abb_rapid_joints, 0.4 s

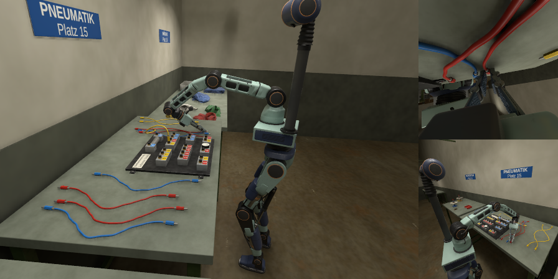R joints -16 73 -10 59 -16 98 -26, 482 -25 902, -63 -53 -57, 65 -76 0, 12. Torso joints 415. Base. Camera -123 1347 1445, 35 -86 -38, -92 -39 4
MoveAbsJ [-15.8,72.7,-9.6,58.8,-16.3,97.8,-26.3], vmax, fine, tool0;
g_MoveTo 12.1;
Set_torso [415.1];
Set_base [0.0,0.0,0.0];

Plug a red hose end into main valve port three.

MoveAbsJ [-15.4,64.1,-8.5,65.7,-15.5,94.9,-28.0], vmax, fine, tool0;
g_MoveTo 0.4;
